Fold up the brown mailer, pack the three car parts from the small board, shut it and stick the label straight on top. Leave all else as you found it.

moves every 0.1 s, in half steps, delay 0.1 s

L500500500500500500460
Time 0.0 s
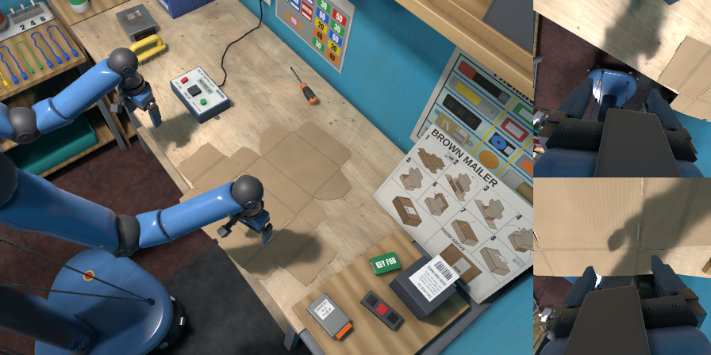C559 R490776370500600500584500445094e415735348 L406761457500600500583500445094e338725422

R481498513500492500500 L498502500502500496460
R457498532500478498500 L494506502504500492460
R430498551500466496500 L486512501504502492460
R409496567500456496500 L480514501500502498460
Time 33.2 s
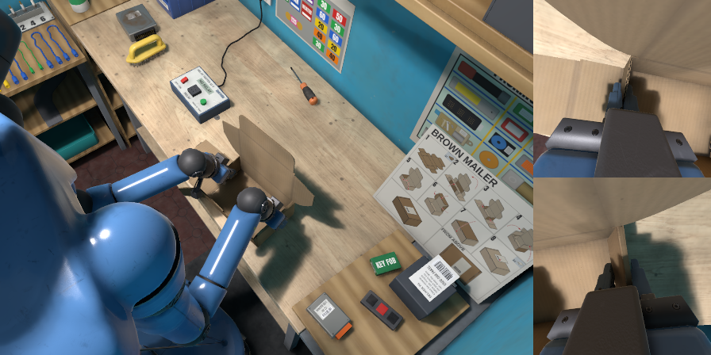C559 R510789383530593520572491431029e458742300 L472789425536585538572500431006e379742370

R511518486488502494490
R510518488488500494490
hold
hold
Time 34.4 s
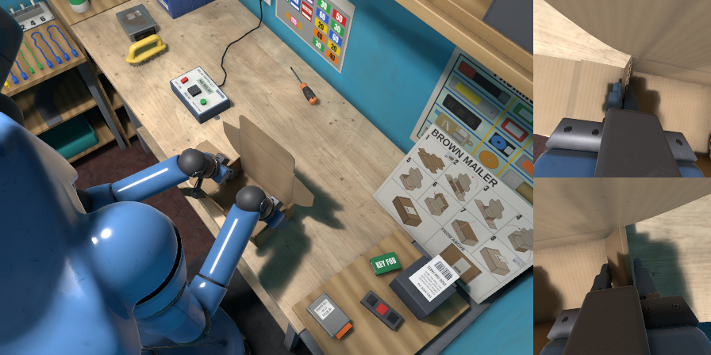C559 R510788383532593518572489431040e458742300 L472789425537585538572500430006e378742370

hold
R508516492
R508508492
R506506494494500498490
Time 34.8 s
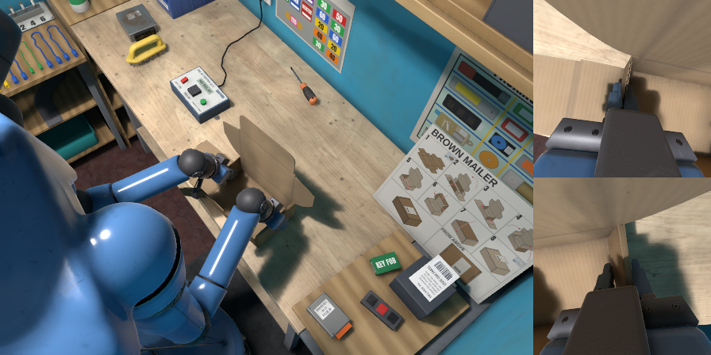C559 R511790382532593518572488431028e458742300 L473789425536585538572500430006e379742370

R504506498492500496491
hold
hold
hold
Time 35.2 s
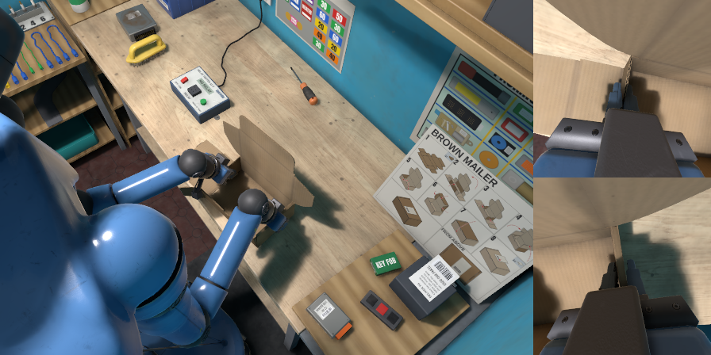C559 R511789381531593519572490431017e458742299 L473789425536585538572500431006e378742370

hold
R500518494492502496506
R498528490492504496500 L496520504498498504528
R498534490490504494500
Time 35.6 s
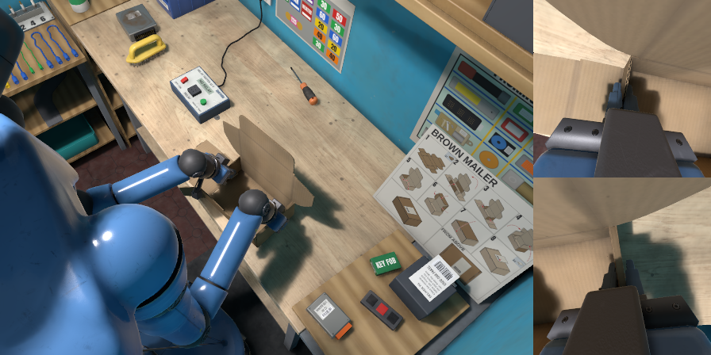C559 R511790381531593519571491431016e458742299 L473789425536585538572500431006e379742370

R498540490
R498542490
R500538492 L500498504
R500536492 L494470496
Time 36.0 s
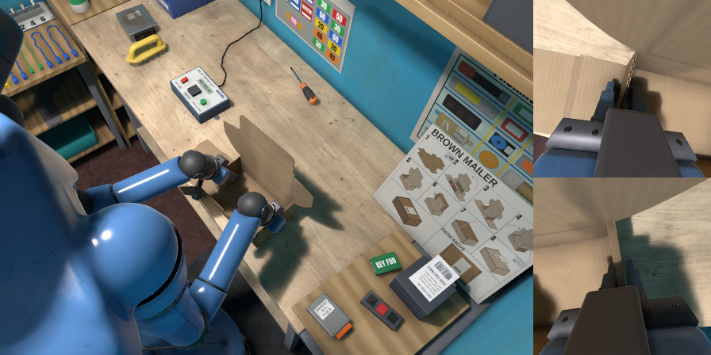C559 R511792381531593519571491430018e457742298 L472791425535586538573501432034e379742370

L490446488498500502466
L483434467488502510500
L476434447477502521500
L475448431469502533500
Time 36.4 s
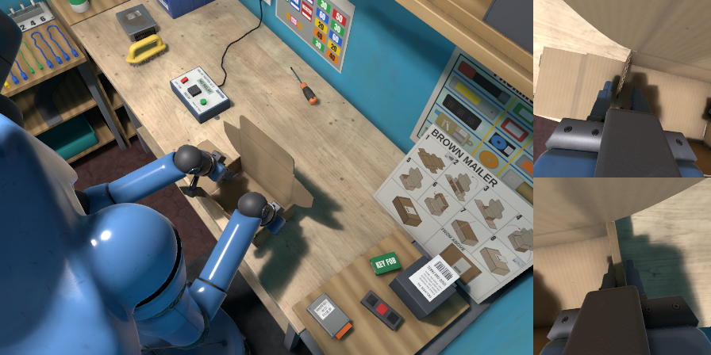C559 R511792381531593519570490430017e458742299 L468779419531589533573500431034e379742370

L473466419463504537500
L466480409465504527500
L460494404473502517500
L461522418481502515500
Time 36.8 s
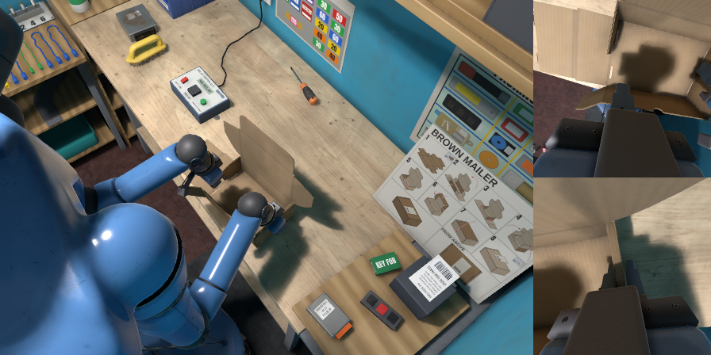C559 R511793381531593519570490430017e457742298 L462772403513598512571499430000e384741372

L472546445485500515500
L499552484489500516500
R500534494490500496510 L519544515494500512500
R500534494490500496503 L525526525
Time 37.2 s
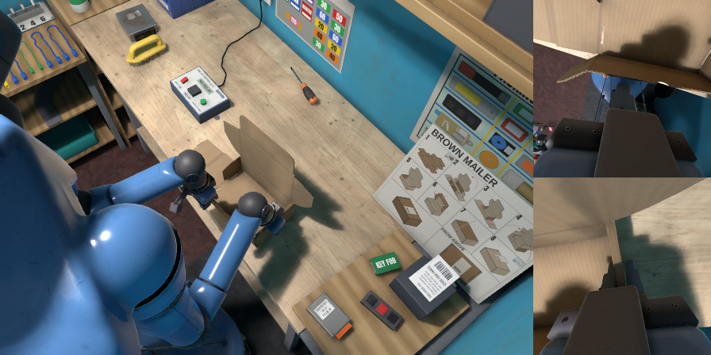C559 R511793381531593519570490430017e458742299 L457779390502600502571499429000e381742370

L519508521
R502528494
L506502506
hold
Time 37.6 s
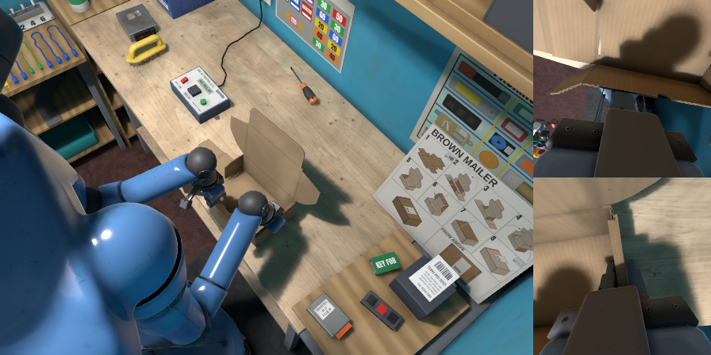C559 R510793381530594516571489430022e458742299 L460782393500600500571500429000e386741372

L500502504
L472506501
L442512500
L425514515500498502500
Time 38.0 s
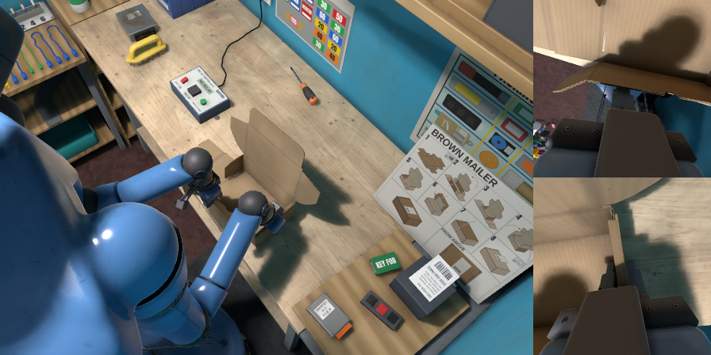C559 R510793381531594516571489430022e458742299 L454783393500600500571500429000e379742370

L423512535500496502500
L444508556
L473502571
L505500576
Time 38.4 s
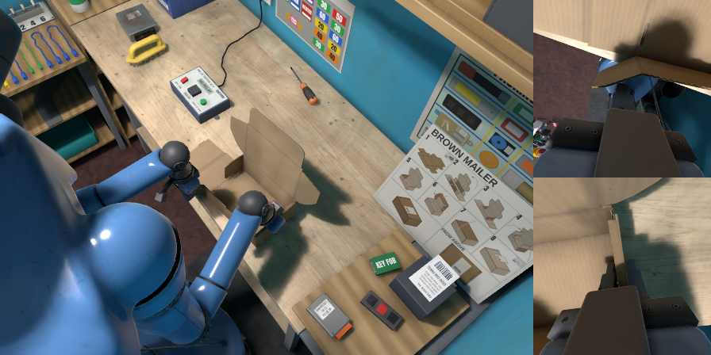C559 R510794381530594516571489430022e458742300 L441785404500600500572500431000e373742367

L529502575
L552502562
L566500543
L575500515
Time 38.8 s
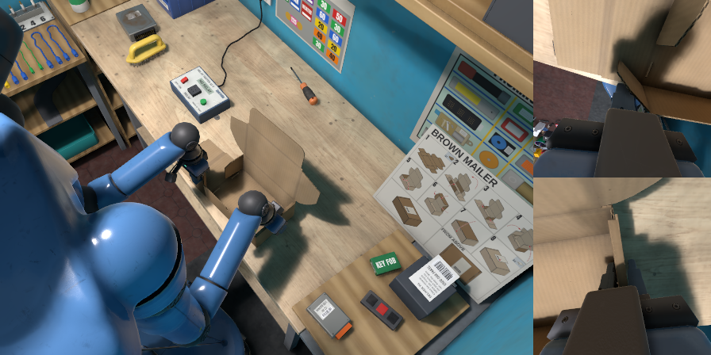C559 R510794380531594516571489430022e458742300 L449785416499600500572500431000e382741373

L576500489
L567500467
L554500448
L531502433
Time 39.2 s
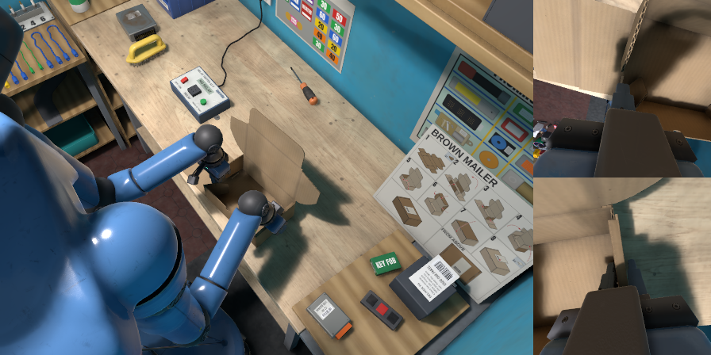C559 R510794380531594516571489430022e458742299 L465785410499600500572501431000e394740377

L509502432
L498502458
L498502488
hold
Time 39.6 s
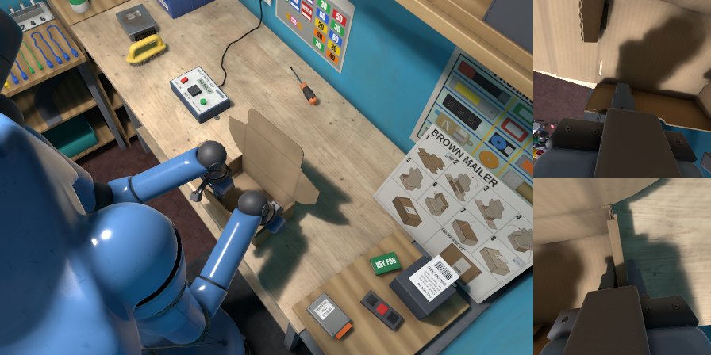C559 R510794381530594516571489431022e458742300 L465784401500600501572501431000e392740375

hold
R506516494
R504506494
R504498494
R504492496500502494490
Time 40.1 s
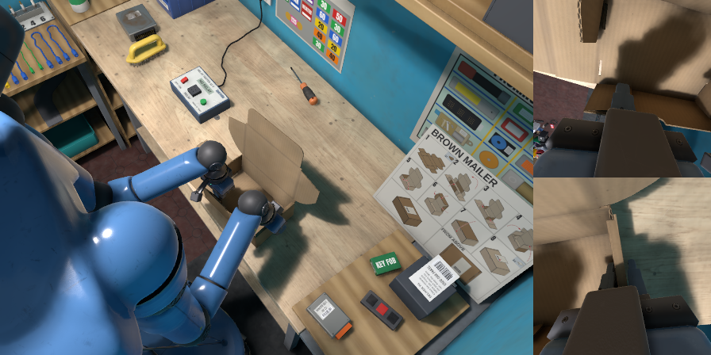C559 R510793380530594515571488431021e458742299 L466785401499600500572501431000e392740375

R504492496500500494500
hold
hold
hold
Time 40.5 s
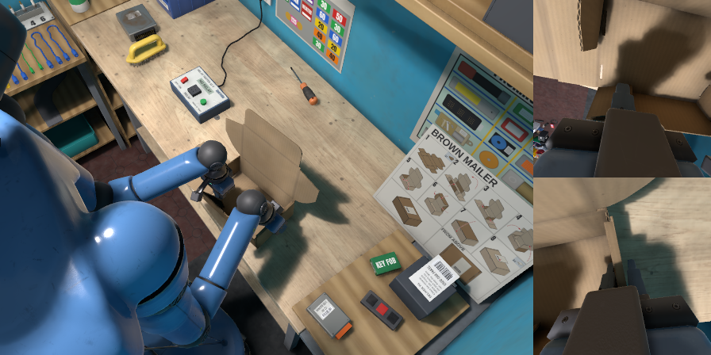C559 R511792380532593516571487431019e458742299 L466785401499600500572501431000e392740375

hold
R504506498
R504512498496502494493
R504518498494502494504
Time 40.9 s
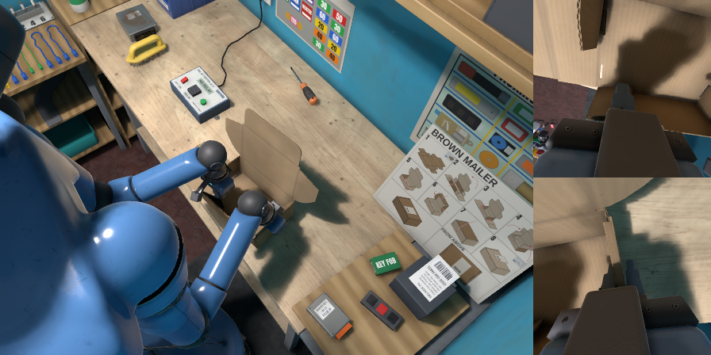C559 R510792380530594517571490430017e457742298 L466785401499600500572501431000e392740375

R504522498
R504528498
R504534496
R504540496492502492510
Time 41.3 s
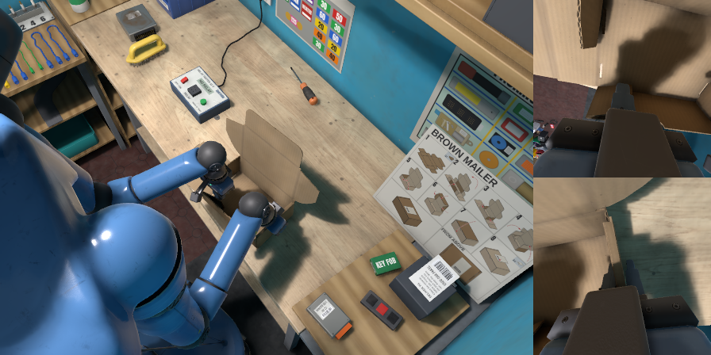C559 R510792380530594518571491430017e458742299 L465784400500600500572501431000e392740375

R504542496492502492503
hold
hold
hold
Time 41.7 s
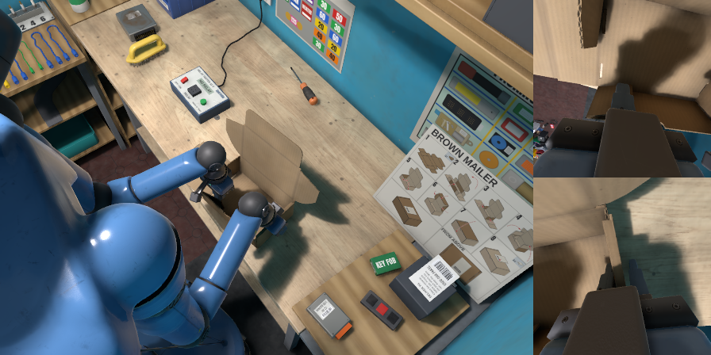C559 R510794380530594516571488431020e458742300 L465785400500600500572501431000e392740375

hold
hold
hold
hold
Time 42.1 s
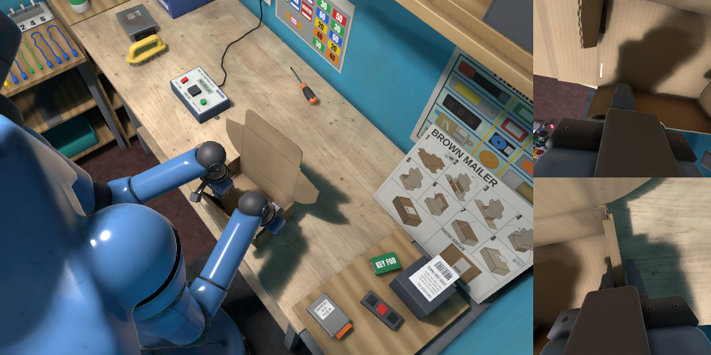C559 R510794380530594515571488431020e458742300 L465785400500600500572501431000e392740375

hold
hold
hold
hold
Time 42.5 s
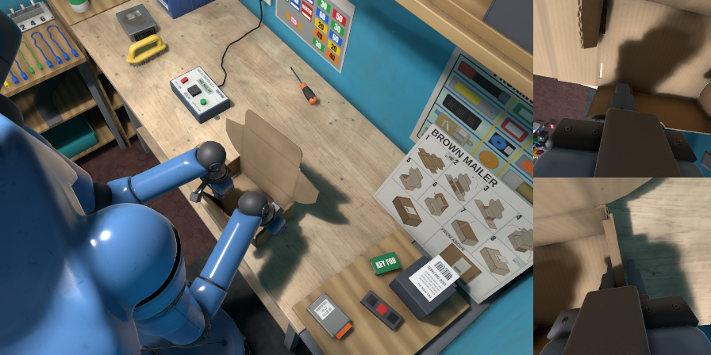C559 R510794380530594515571488431021e458742300 L465785400500600500572501431000e392740375

hold
hold
hold
hold
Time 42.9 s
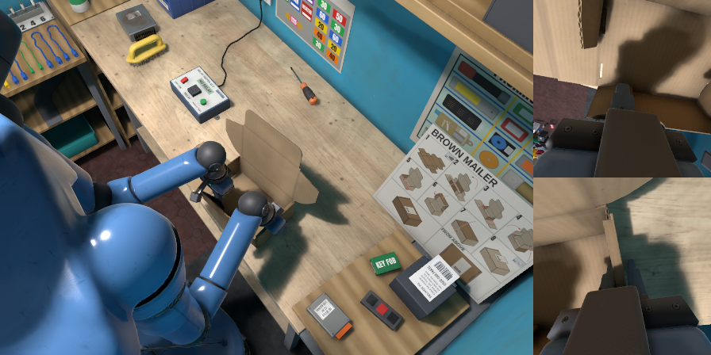C559 R510794380531594515571488431021e458742300 L465785400500600500572501431000e392740375

hold
hold
hold
hold
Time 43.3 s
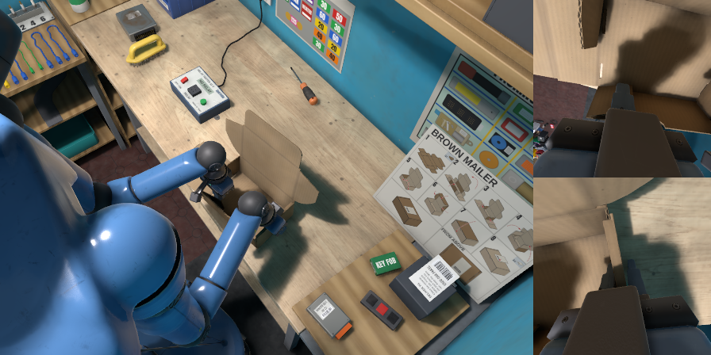C559 R510794380531594515571488431021e458742300 L465785400500600500572501431000e392740375

R500518500500500494490 L503474516502500498500
R498508500500498494490 L503448534504500494500
R498506500500498494492 L496442564510498488500
L479452587515500487500
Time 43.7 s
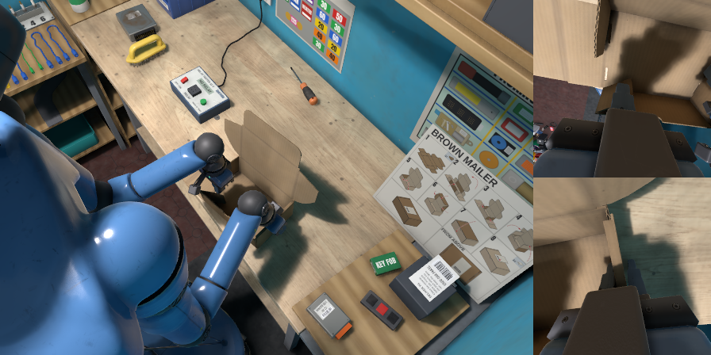C559 R510794380531594515572487432021e458742299 L465776408504600505573500431000e392740376

L454478594
L434506592500500500500
R502508496 L427528587496500504500
R502508496496500490494 L425540583496500508500
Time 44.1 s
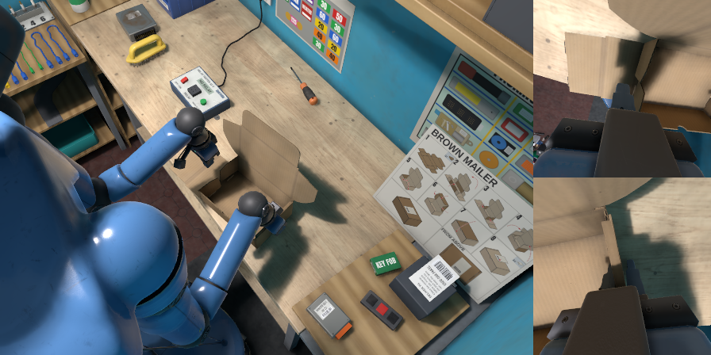C559 R510794380529594517572490432018e458742299 L452775428507600506572499431000e388740378

L425548579496500508500
L425552577494500508500
L427554573494500508500
L435554566496500506500
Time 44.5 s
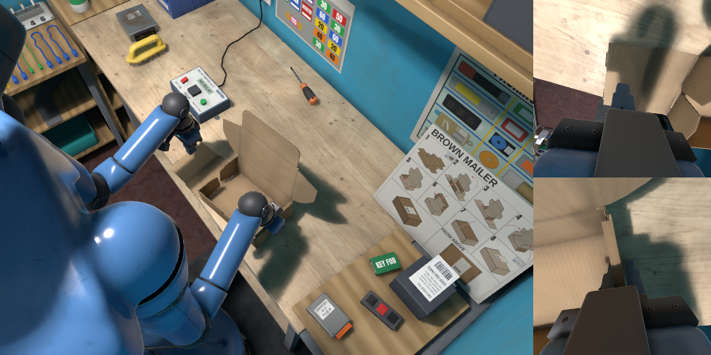C559 R510793380529594517572490432018e458742299 L438784443502600502572500431000e386740381

L460554540498500504500
L485552513
L498532502500500502500
L500510498
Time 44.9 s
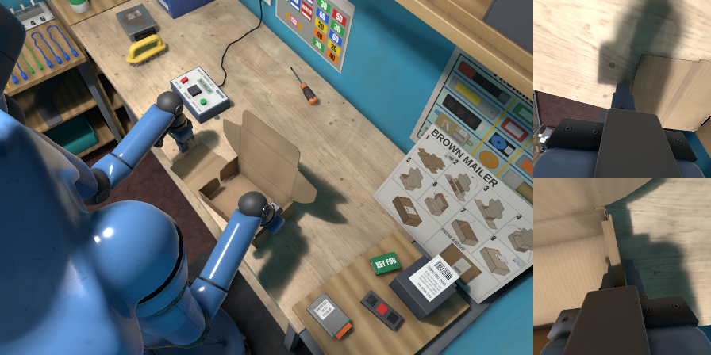C559 R510794380529594517572490432018e458742299 L431796450500600500572500431000e386740384

L506502494
L512502488
L512502488
L510500490
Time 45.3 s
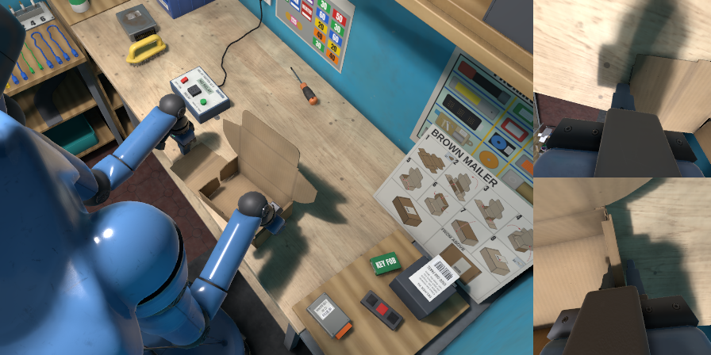C559 R510794380529594517572490431018e457742299 L433796449500600500572501431000e386740384

L508500492
hold
hold
L506496492486500487500
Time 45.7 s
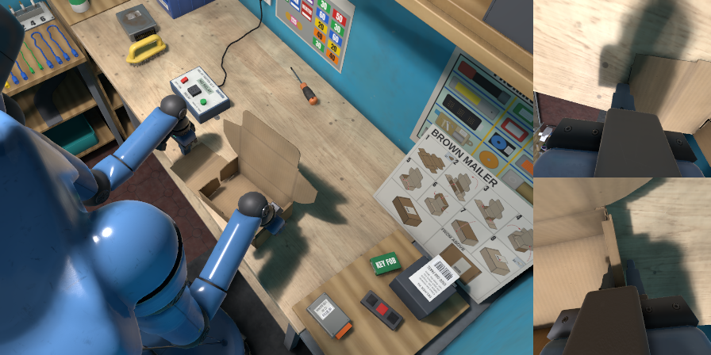C559 R510794380529594516572490431018e457742298 L433796449499600501572501431000e386740384

L506490490477500475500
L508486492473500471500
L508484492471502471500
L510482490471502469500
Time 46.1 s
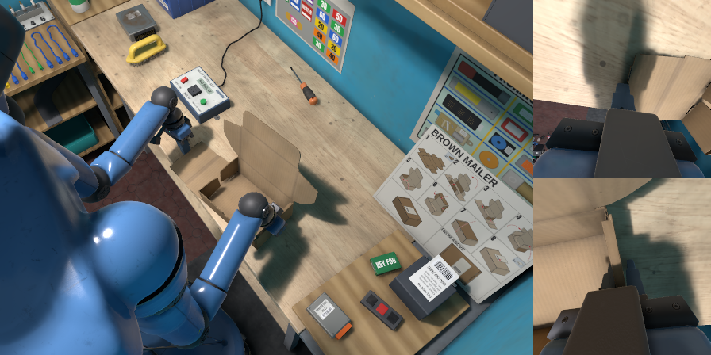C559 R510794380529594517572490431018e457742298 L433793448518597483570476433000e386739387

L513480486471500469500
L517478485471500471500
L519478481471502471500
L521478479469502471500
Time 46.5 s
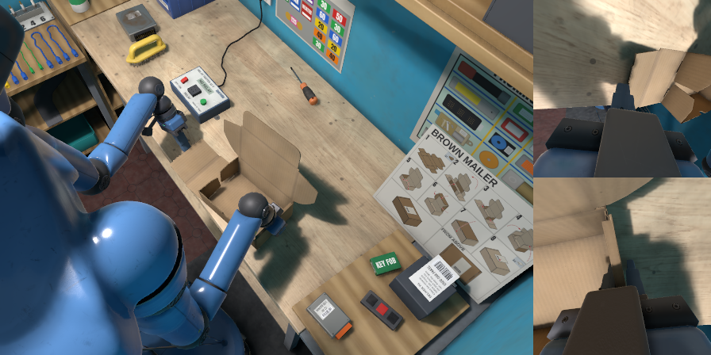C559 R510794379529594517572490431018e457742298 L435788447536588467563452440000e385738391

L525482475471500473500
L529492469479500479500
L533506465485500485500
L535530463
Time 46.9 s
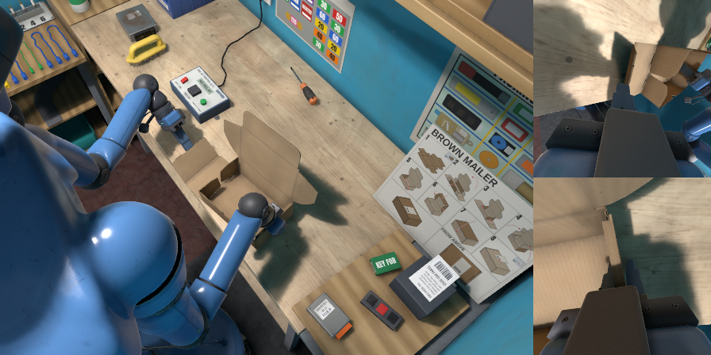C559 R510794379529594516572490431018e457742298 L439782443551572453552431450000e384737395

L538556461
L531546475
L519534485
L510520490
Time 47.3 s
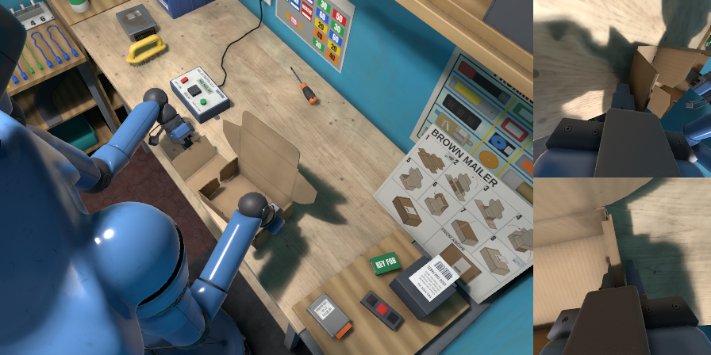C559 R509794380529594517572490432018e457742298 L446792436551571451552430451000e386738392

L506506494
L508492494
L510480492500498498534
L510474494508490492500
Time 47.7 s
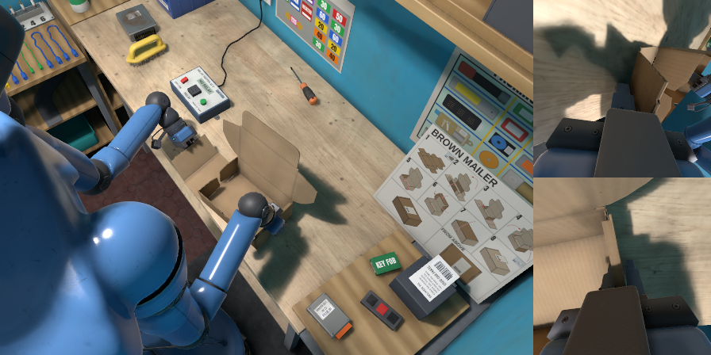C559 R509794380529594517572490432018e457742298 L447792435551571452552430451000e386738391

L512470496515482487540
L512470496513482486540
L512472496508486490540
R504508500496500490500 L520474493508490492540
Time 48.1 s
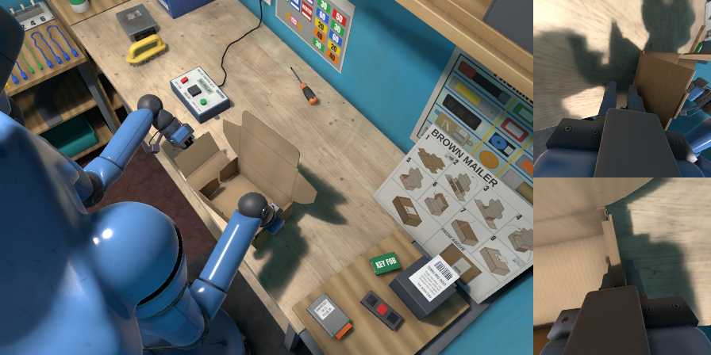C559 R510793380529594517572490432018e457742298 L449786434562570464552430451028e382741382

L528476491508490492533
L539476479506490492500
L549474470506490492503
L552476460506492494500
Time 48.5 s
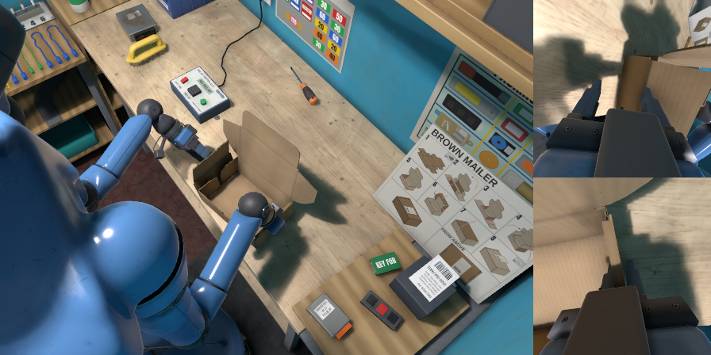C559 R510794380529594517572490432018e457742298 L457780430568569474552430451068e379741376

R504508498 L550482454504494496491
L552488452504498500500
L550496454508500506494
L535512467515500517500
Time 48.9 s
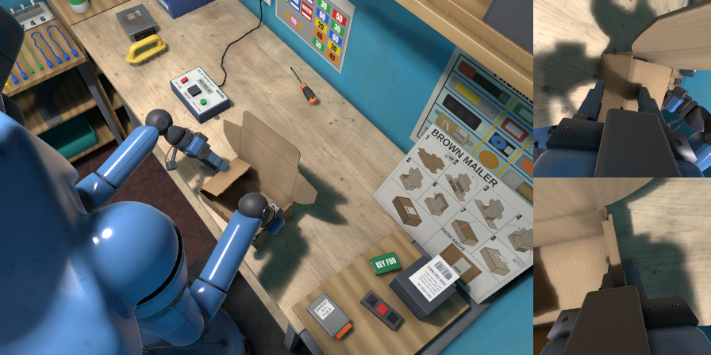C559 R510794380529594517573490432017e457742298 L467776420569569479553432449052e377742371

L517526485525500527496
L506534494529500531500
L504540496527502531493
L504546498527502531500
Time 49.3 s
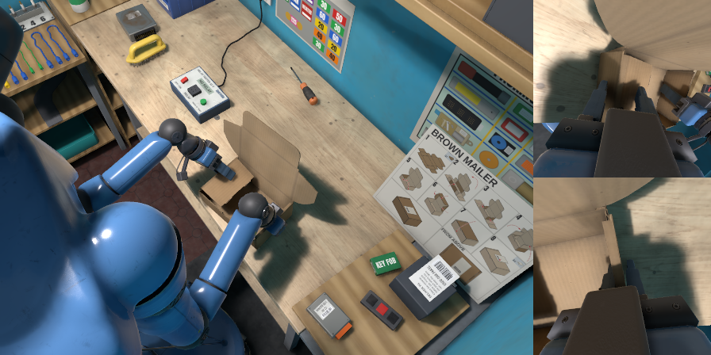C559 R510794380529594517573490432017e457742299 L470778417553585497565457437046e378741371

L502564500529500535490
L500578502530498539500
R506504506500500502500 L508506506498500500496
L506504506
